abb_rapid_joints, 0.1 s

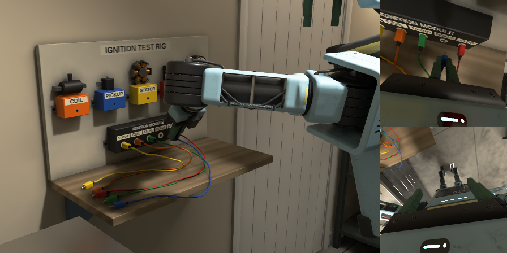R joints 150 6 -73 84 -49 111 -88, 298 20 1354, 0 0 -100, 0 -100 0, 110. L joints 119 56 -108 106 61 -63 67, 586 325 1007, 55 8 -83, 15 -99 0, 12. Torso joints 467. Camera -470 1021 1383, 78 -56 -26, -58 -81 0
T_ROB_R: MoveAbsJ [149.7,6.2,-72.6,83.9,-48.5,111.2,-87.6], vmax, fine, tool0;
T_ROB_R: g_MoveTo 110.0;
T_ROB_L: MoveAbsJ [119.0,56.3,-108.0,105.9,61.3,-63.2,67.4], vmax, fine, tool0;
T_ROB_L: g_MoveTo 12.4;
Set_torso [467.0];

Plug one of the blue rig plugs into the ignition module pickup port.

T_ROB_R: MoveAbsJ [149.7,6.2,-72.6,83.8,-48.5,111.2,-87.7], vmax, fine, tool0;
T_ROB_L: MoveAbsJ [118.7,56.4,-107.8,103.9,62.2,-62.3,65.4], vmax, fine, tool0;
T_ROB_L: g_MoveTo 0.4;
